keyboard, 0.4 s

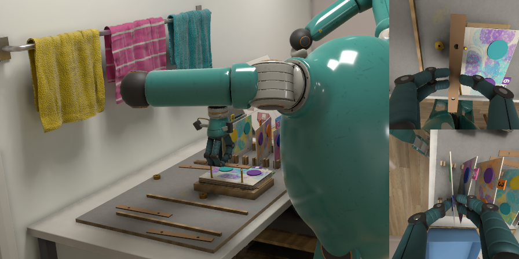R 302 464 1861, -9 100 3, -93 -10 36, 9, tips 0 -13 145, 12 12 146, -12 13 147. L 40 550 1616, 0 100 -1, 54 1 84, 15, tips 0 17 130, 12 -15 131, -12 -15 131. Base. Camera 655, -2 26 97, 100 7 0

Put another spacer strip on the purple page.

R> d2 f25 w5 L> d11 f8 w10 x15
